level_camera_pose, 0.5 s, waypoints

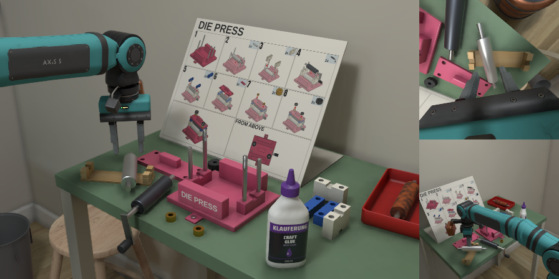R -189 500 1077, 0 100 -1, -100 0 -10, 46. Camera 578, 0 41 91, 100 1 0
R453625519500600499400500490046

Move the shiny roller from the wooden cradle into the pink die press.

R453639519500600500401500489046
